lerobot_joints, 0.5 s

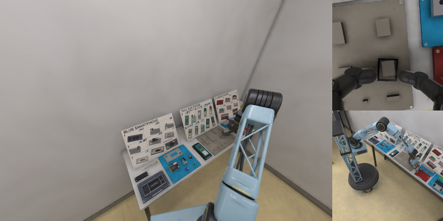R joints 41 50 -3 82 18 41 23, 689 -525 842, 21 3 -98, 20 -98 1, 36, tips 0 -31 158, 30 119 162, 0 29 161, -30 124 157. Torso joints 465. Base. Camera 27 189 1635, 82 -13 -56, -16 -99 0
{"j1.pos": 41.3, "j2.pos": 50.2, "j3.pos": -2.7, "j4.pos": 82.2, "j5.pos": 17.7, "j6.pos": 41.1, "j7.pos": 22.6, "grip.pos": 24, "thumb_x.pos": 0.0, "thumb_y.pos": -30.7, "thumb_z.pos": 157.7, "index_x.pos": 30.3, "index_y.pos": 118.8, "index_z.pos": 162.1, "middle_x.pos": 0.0, "middle_y.pos": 28.6, "middle_z.pos": 160.5, "ring_x.pos": -30.3, "ring_y.pos": 124.3, "ring_z.pos": 157.3, "t1.pos": 464.7, "forward.pos": 0.0, "left.pos": 0.0, "turn_left.pos": 0.0}

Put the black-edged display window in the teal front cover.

{"j1.pos": 41.3, "j2.pos": 50.5, "j3.pos": -2.7, "j4.pos": 82.2, "j5.pos": 17.8, "j6.pos": 40.8, "j7.pos": 22.5, "grip.pos": 20, "thumb_x.pos": 0.0, "thumb_y.pos": -26.7, "thumb_z.pos": 157.7, "index_x.pos": 30.3, "index_y.pos": 124.4, "index_z.pos": 156.5, "middle_x.pos": 0.0, "middle_y.pos": 24.6, "middle_z.pos": 159.5, "ring_x.pos": -30.3, "ring_y.pos": 124.4, "ring_z.pos": 157.1, "t1.pos": 464.7, "forward.pos": 0.2, "left.pos": 0.0, "turn_left.pos": 0.0}
